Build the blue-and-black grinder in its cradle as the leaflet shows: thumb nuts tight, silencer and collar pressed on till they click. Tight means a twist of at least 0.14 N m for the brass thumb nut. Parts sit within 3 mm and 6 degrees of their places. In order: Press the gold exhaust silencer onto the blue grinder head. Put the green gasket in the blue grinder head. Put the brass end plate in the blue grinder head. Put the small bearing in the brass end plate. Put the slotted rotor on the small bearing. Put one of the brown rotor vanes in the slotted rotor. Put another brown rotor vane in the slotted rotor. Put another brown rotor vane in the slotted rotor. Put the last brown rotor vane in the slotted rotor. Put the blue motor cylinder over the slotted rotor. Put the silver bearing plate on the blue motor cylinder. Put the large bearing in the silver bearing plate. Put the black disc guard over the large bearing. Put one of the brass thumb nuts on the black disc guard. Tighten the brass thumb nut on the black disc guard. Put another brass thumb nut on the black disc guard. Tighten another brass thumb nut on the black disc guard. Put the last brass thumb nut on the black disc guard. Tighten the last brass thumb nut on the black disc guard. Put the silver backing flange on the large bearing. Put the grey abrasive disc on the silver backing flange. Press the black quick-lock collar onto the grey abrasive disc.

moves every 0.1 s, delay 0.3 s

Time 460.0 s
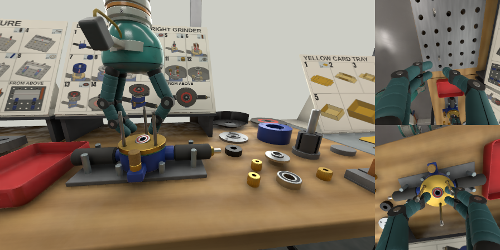C516 R477513305500600501400500508025t500479645i512521647m488520647e550446305 L376486281500600500507500600019t500519645i512482646m488482647e360442210 E494516

Rt500504500i500494500m500495500
Rt500504500i500494500m500495500
Rt500504500m500496500
Rt500502499i500497499m500498499
Rt500507498i500494498m500494498
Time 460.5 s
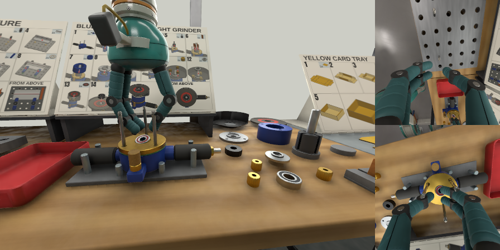C516 R478512306500600500400500508011t500485645i512513647m488513647e552446305 L376486281500600500507500600019t500519645i512482646m488482647e360442210 E494516

Rt500501499i500498499m500498499
Rt500505499i500496499m500496499
Rt500498502i500503501m500502501
R500503500
R500505500i500503501
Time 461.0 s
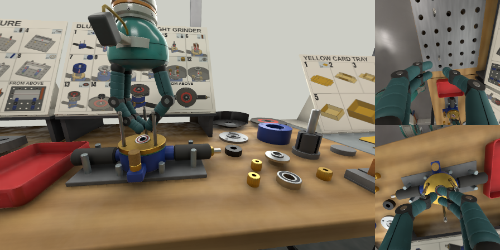C516 R478512306500600500400500508000t500491644i512507646m488508645e552446305 L376486281500600500507500600019t500519645i512482646m488482647e360442210 E494516

R500505499t500499500
R500503499
R500503499
R500503499
R500503500
R500503500
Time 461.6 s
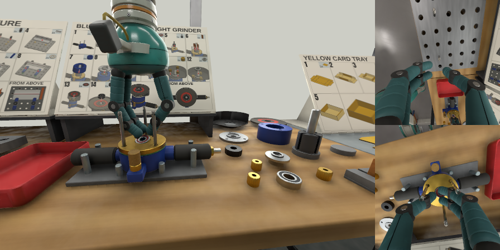C516 R478514306500600500400500508003t500489645i512509647m488509646e552447305 L376486281500600500507500600019t500519645i512482646m488482647e360442210 E494516

hold
hold
hold
hold
R499500500
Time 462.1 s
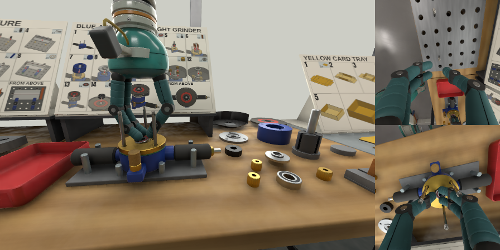C516 R478516305500600500400500508003t500489645i512509647m488509646e552447305 L376486281500600500507500600019t500519645i512482646m488482647e360442210 E494516

R498501500
R498502500
R498502500
R499502500
R500502500
hold
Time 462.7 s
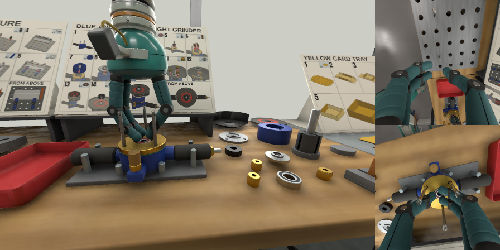C516 R478516305500600500400500508003t500489645i512509647m488509646e551448306 L376486281500600500507500600019t500519645i512482646m488482647e360442210 E494516

R500501500
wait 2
R500499500t500490500i500510500m500509500
R500497500t500485500i500515500m500512500
R500494500t500488500i500513500
R500492500t500495500i500506500
R500491500
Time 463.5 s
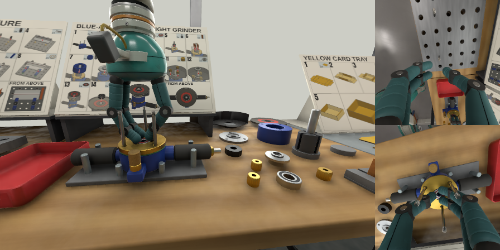C516 R477516305500600500400500508005t500488645i512510647m488511646e551448306 L376486281500600500507500600019t500519645i512482646m488482647e360442210 E494516

R499492500t500501500i500499500e498492498
R499494500
R500497500
hold
hold
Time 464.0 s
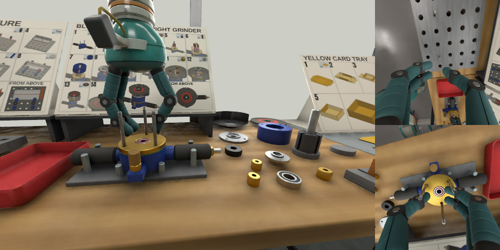C516 R477513305500600500400500508027t500477645i512522647m488521646e551446305 L376486281500600500507500600019t500519645i512482646m488482647e360442210 E494516

hold
R500489500
R500479500
R500474500
R500476501
R500485501
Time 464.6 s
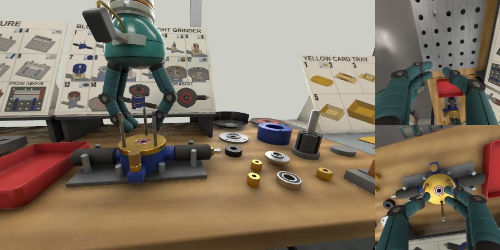C516 R477512305500600500400500508027t500477645i512521646m488521646e551444305 L376486281500600500507500600019t500519645i512482646m488482647e360442210 E494516

hold
hold
hold
R512495501t500491500i500509500m500509500
R526490503t500486500i500515500m500515500
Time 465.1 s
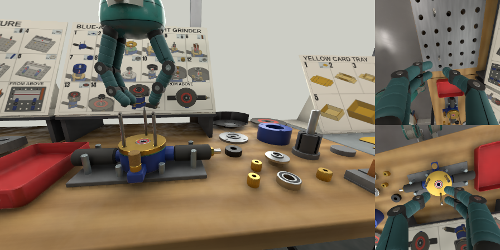C516 R477501306500600500400500508027t500477645i512521646m488521646e552440303 L376486281500600500507500600019t500519645i512482646m488482647e360442210 E494516

R540491506e540494496
R549496507500501500500t500492500e548495493
R553499507
R554500507m500501500
R554500507500501500500
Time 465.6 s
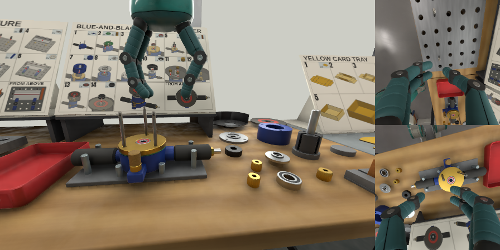C516 R490498307500600500400500508052t500465645i512534647m488534646e562438302 L376486281500600500507500600019t500519645i512482646m488482647e360442210 E494516

R554500508
R554500508e547503476
R554499507499500500500e544501472
R553499507e543502469
R553500507500501500500e538503468
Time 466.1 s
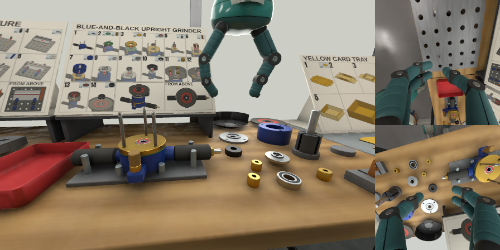C516 R520498311499600501400499510056t500463645i512536647m488536646e591440294 L376486281500600500507500600019t500519645i512482646m488482647e360442210 E494516

R553500508e535504467
R552502508500501500500e530505468
R545510507e524505472
R536519505
R522525503
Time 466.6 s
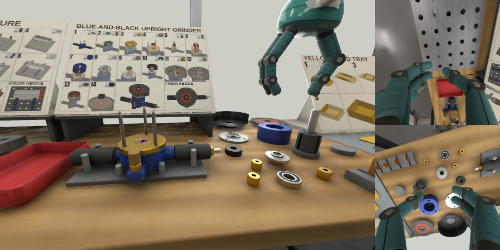C516 R550497314498600500401498510056t500463645i512536647m488536646e613441277 L376486281500600500507500600019t500519645i512482646m488482647e360442210 E494516

R510524501500500500500
R503516500
R500507500
R500502500
hold
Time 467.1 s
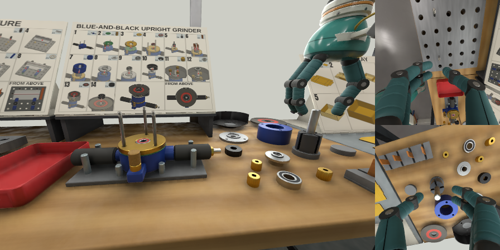C516 R564508316498600500401498511056t500463645i512536647m488536646e621445267 L376486281500600500507500600019t500519645i512482646m488482647e360442210 E494516

R500500500
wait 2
R500510501
R500520502500501500500
R501524503
R501523502500501500500
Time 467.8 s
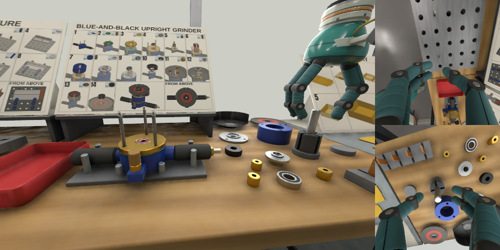C516 R564510316498600500401498511056t500463645i512536647m488536646e621445267 L376486281500600500507500600019t500519645i512482646m488482647e360442210 E494516

R500518501
R500512500
R500507500
hold
hold
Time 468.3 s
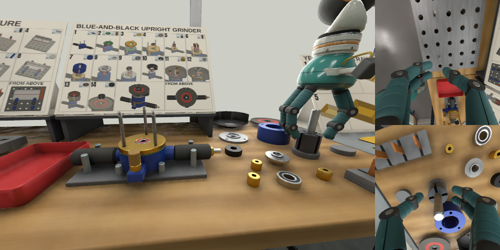C516 R564520317498600500401498512056t500463645i512536647m488536646e621449269 L376486281500600500507500600019t500519645i512482646m488482647e360442210 E494516

hold
Rt500508500i500492500m500492500
Rt500512500i500488500m500488500
Rt500512500i500488500m500488500
Rt500511500i500489500m500489500
Rt500504499i500498499m500498499
Rt500509497i500495498m500495498
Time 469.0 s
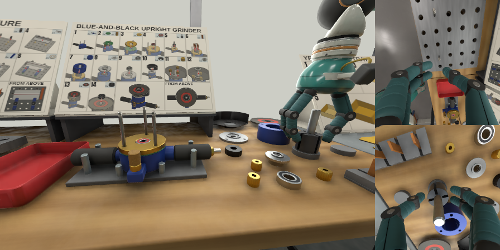C516 R564522317498600500401498512045t500469646i512531647m488531647e621449269 L376486281500600500507500600019t500519645i512482646m488482647e360442210 E494516

R500500500t500515494i500490496m500490496
Rt500515494
Rt500516495i500487497m500487497
hold
hold
Rm500488497
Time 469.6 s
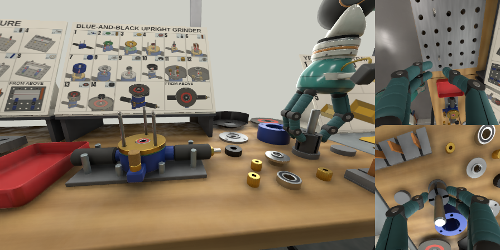C516 R564522317498600500401498512032t500475645i512525646m488525646e621449269 L376486281500600500507500600019t500519645i512482646m488482647e360442210 E494516

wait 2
R500493500
R500487500
R500482500
R500481500
R500486500
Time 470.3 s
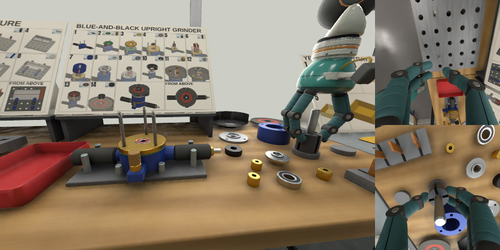C516 R564522317498600500401498512032t500475645i512524646m488524646e621449269 L376486281500600500507500600019t500519645i512482646m488482647e360442210 E494516

hold
hold
hold
R485495498e494497508
R469489496e486495518
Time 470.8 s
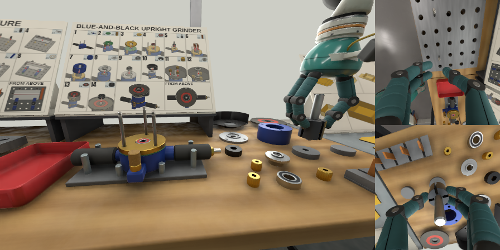C516 R564514317498600500401498512032t500475645i512524646m488524646e621447268 L376486281500600500507500600019t500519645i512482646m488482647e360442210 E494516

R458485494e481495524
R453484493e475495528
R450483492e470494530
R449482492e468493529
R449482493e464492528
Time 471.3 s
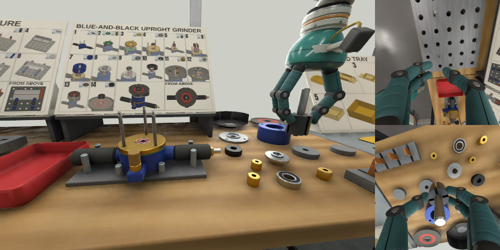C516 R553511316498600500401498512032t500475645i512524646m488524646e616446275 L376486281500600500507500600019t500519645i512482646m488482647e360442210 E494516

R450483493500499500500e461491526
R450484493e457491524
R449483493e456491521
R449483493e455489517
R450482493e455488513
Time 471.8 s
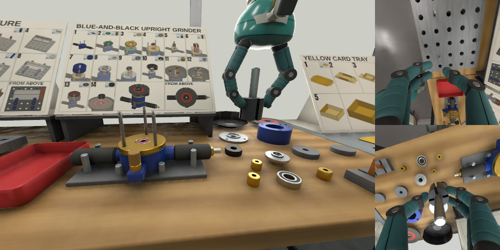C516 R528503312498600500401498512032t500475645i512524647m488524646e597442291 L376486281500600500507500600019t500519645i512482646m488482647e360442210 E494516

R450482493e453489510
R450484492e451490507
R450485493
R453489493
R469505495
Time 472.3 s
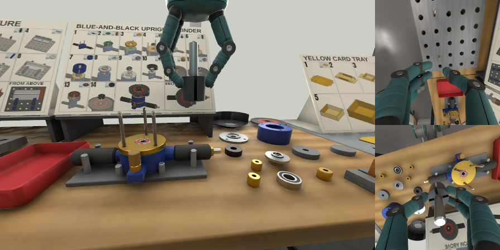C516 R500494309498600500401498511032t500475645i512524647m488524646e572436300 L376486281500600500507500600019t500519645i512482646m488482647e360442210 E494516

R485521498
R496531500
R500531500e500512504
R501528499
R500523499
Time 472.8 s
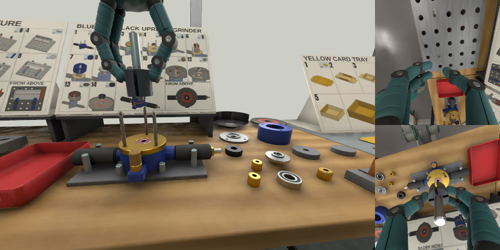C516 R477493306498600500401498511032t500475645i512524647m488524646e552436302 L376486281500600500507500600019t500519645i512482646m488482647e361442210 E494516

R500514500
R500506500
hold
hold
R501499500
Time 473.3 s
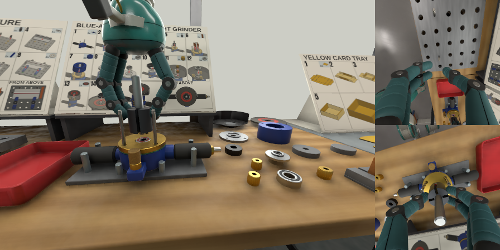C516 R477507306498600500401498511032t500475645i512524647m488524646e552442304 L376486281500600500507500600019t500519645i512482646m488482647e360442210 E494516

hold
R500499500
hold
R500500500
R501503500500501501500
R501506500
R500505500500501501500
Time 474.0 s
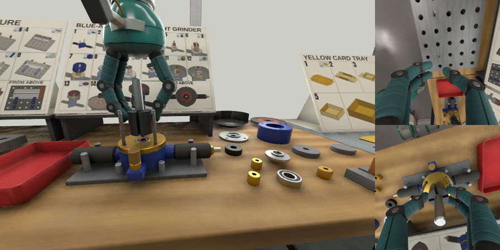C516 R477507306498600500401498511032t500475645i512524647m488524646e552443304 L376486281500600500507500600019t500519645i512482646m488482647e360442210 E494516

R500503499
R500501499
R500500500
hold
hold
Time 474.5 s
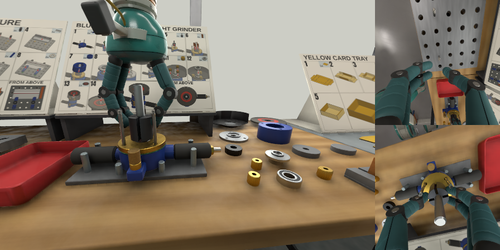C516 R477510306497600500401497513032t500475645i512524647m488524646e553444305 L376486281500600500507500600019t500519645i512482646m488482647e360442210 E494516

R500500500
R500502500
hold
hold
R500501500t500512496i500491497m500491497
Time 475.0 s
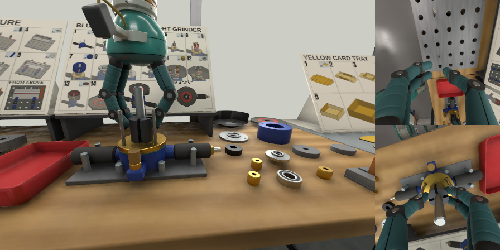C516 R477511306497600500401497513032t500475645i512524647m488524646e553445305 L376486281500600500507500600019t500519645i512482646m488482647e360442210 E494516

Rt500504499i500497499m500497499
Rt500499500i500501500m500501500
Rt500498500i500502500m500502500
Rt500497500i500503500m500503500
Rt500496500i500504500m500504500
Rt500495500i500505500m500505500
Rm500503500
Ri500502500
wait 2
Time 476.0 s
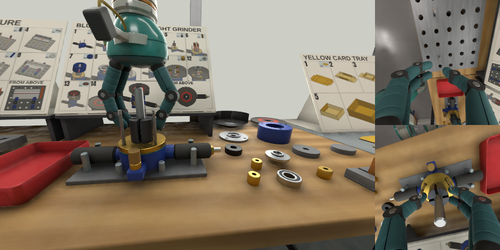C516 R477511306497600500401497513043t500469645i512530647m488530646e553445305 L376486281500600500507500600019t500519645i512482646m488482647e360442210 E494516

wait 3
R500489500
R500478500
R500469500
R500466500e500480494
R500468500
R500475501
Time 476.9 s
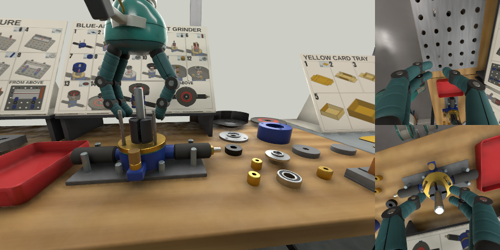C516 R477505306496600500401496513046t500468645i512531647m488530646e553443305 L376486281500600500507500600019t500519645i512482646m488482647e360442210 E494516

R500487500
hold
hold
hold
Rt500508501i500512501m500495501
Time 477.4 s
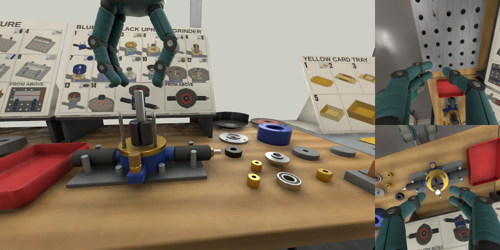C516 R477493306496600500401496513046t500468645i512531647m488530646e553436302 L376487281500600500507500600019t500519645i512482646m488482647e360442210 E494516

hold
Rt500509501i500512501m500494501
Rt500510500i500512500m500493501
Rt500509499i500512499m500493500
Ri500512499m500492499
Ri500511499m500492499
Ri500508499
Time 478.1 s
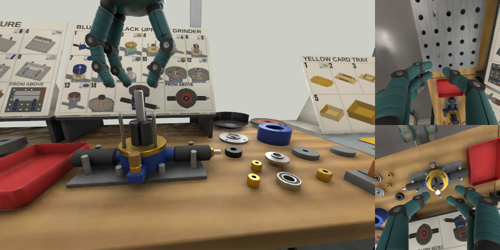C516 R477493306496600500401496513040t500477646i512544648m488525648e553436302 L376487281500600500507500600019t500519645i512482646m488482647e360442210 E494516

Ri500507500
Ri500505500
Ri500504500
Ri500503500
R501498500
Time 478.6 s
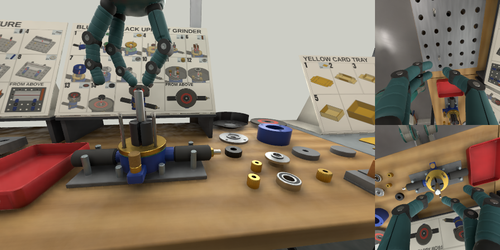C516 R477493306496600500401496513036t500484645i512559647m488515647e553436302 L376487281500600500507500600019t500519645i512482646m488482647e360442210 E494516

R504486500500499500500
R510476499500497500500
R526482497500492499500
R542496494500487499500e539498496
R549508493500485500500
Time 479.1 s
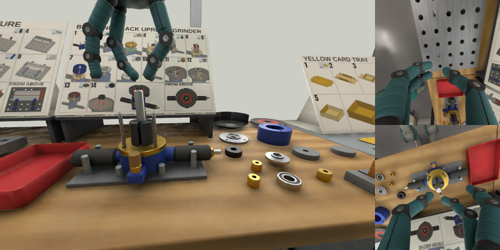C516 R478489305496600500401496512038t500484645i512564647m488515647e554435302 L376487281500600500507500600019t500519645i512482646m488482647e360442210 E494516

R550515493499485500500
R549517493499485499500
R548518493500485499500
R548518493500485499500e546509483
R549518492500485499500
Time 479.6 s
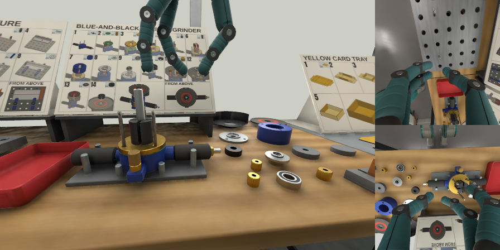C516 R502490302497600499401497487038t500484645i512564647m488515647e575436299 L376486281500600500507500600019t500519645i512482646m488482647e360442210 E494516

R548517492500485499500
R548517493500485499500
R548517493500485499500
R548517493500485499500
R548517493500485499500
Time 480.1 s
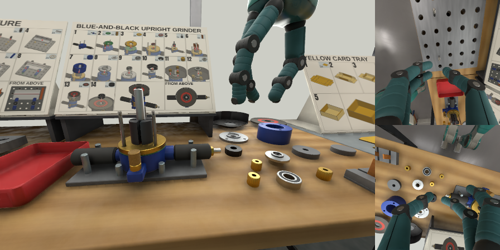C516 R528500298498600500409498459038t500484645i512564647m488515647e601442289 L376486281500600500507500600019t500519645i512482646m488482647e360442210 E494516

R548518493500485500500
R548517493500485500500
R546517493500486499500
R536515494500489499500
R524513496500492500500
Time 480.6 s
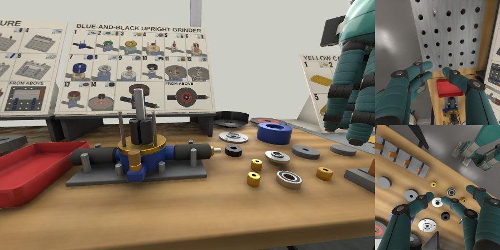C516 R555510293499600500424499435038t500484645i512564647m488515647e622446266 L376486281500600500507500600019t500519645i512482646m488482647e360442210 E494516

R513508498500495500500
R505504499
hold
hold
R500500501
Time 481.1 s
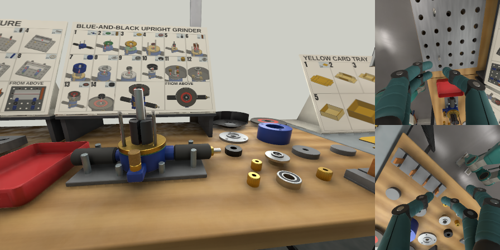C516 R570516291500600500435499424038t500484645i512564647m488515647e629444248 L376486281500600500507500600019t500519645i512482646m488482647e360442210 E494516

hold
hold
hold
R500508502
R500515503
R500516502
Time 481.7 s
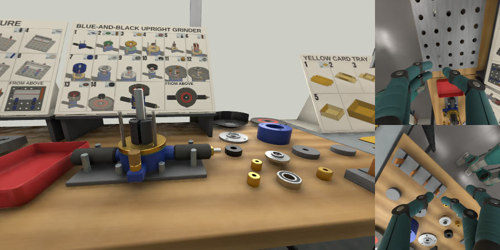C516 R570516291500600500435500424038t500484645i512564647m488515647e629444248 L376486281500600500507500600019t500519645i512482646m488482647e360442210 E494516

R500513501
R500507500
hold
hold
hold
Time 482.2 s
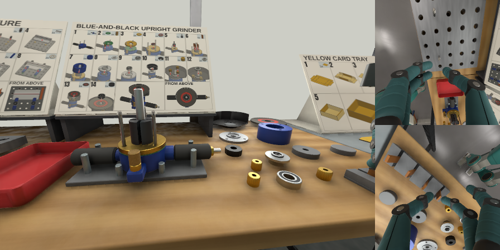C516 R570523292500600500435500424038t500484645i512564647m488515647e629446251 L376486281500600500507500600019t500519645i512482646m488482647e360442210 E494516

Rt500505499m500495499
hold
Rt500505499m500495499
Rt500505499m500495498
Rt500505499m500495498
Rt500505498m500495498
Rt500505498m500495498
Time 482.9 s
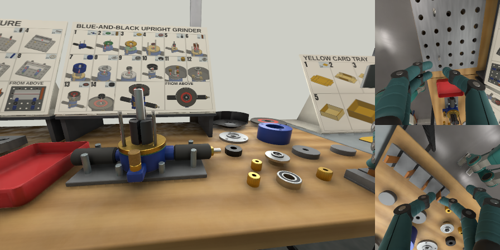C516 R570523292500600500435500424032t500488645i512564647m488510646e629446251 L376486281500600500507500600019t500519645i512482646m488482647e360442210 E494516

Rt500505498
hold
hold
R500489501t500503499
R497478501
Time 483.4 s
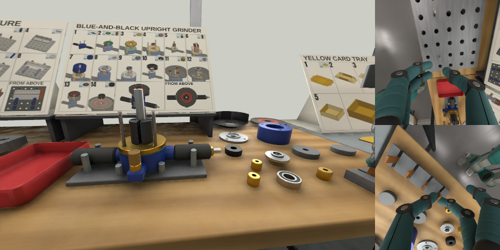C516 R570523292500600500435500424025t500493643i512564647m488507645e629446251 L376486281500600500507500600019t500519645i512482646m488482647e360442210 E494516

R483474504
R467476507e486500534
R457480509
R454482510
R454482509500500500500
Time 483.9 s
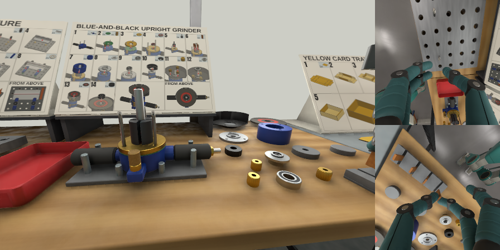C516 R567515293500600500435500424025t500494643i512564647m488507645e628445252 L376486281500600500507500600019t500519645i512482646m488482647e360442210 E494516

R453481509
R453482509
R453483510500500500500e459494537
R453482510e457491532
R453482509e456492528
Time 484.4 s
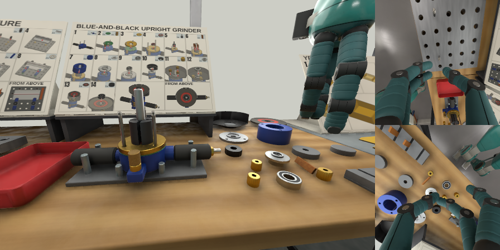C516 R542505298500600500435500424022t500495643i512564647m488505644e614446278 L376486281500600500507500600019t500519645i512482646m488482647e360442210 E494516

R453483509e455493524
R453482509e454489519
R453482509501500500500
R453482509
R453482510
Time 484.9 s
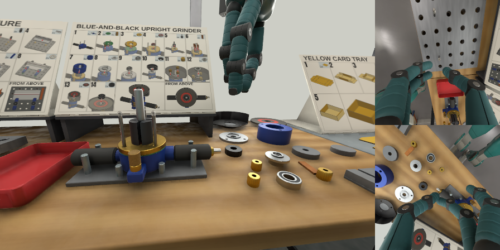C516 R516495303500600499435500424022t500495643i512564647m488505644e590442295 L376486281500600500507500600019t500519645i512482646m488482647e360442210 E494516

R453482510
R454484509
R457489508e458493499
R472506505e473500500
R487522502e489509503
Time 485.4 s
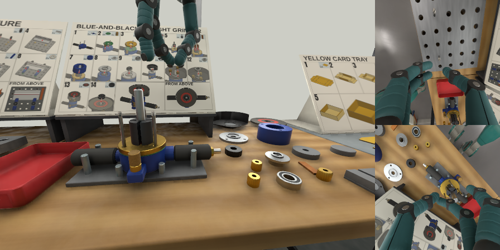C516 R490485309500600500435500424022t500495643i512564647m488505644e563437302 L376486281500600500507500600019t500519645i512482646m488482647e360442210 E494516

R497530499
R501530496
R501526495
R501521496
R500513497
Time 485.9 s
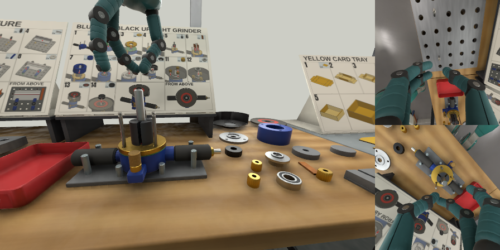C516 R477488311500600500435500424022t500495643i512564647m488505644e551439303 L376486281500600500507500600019t500519645i512482646m488482647e360442210 E494516

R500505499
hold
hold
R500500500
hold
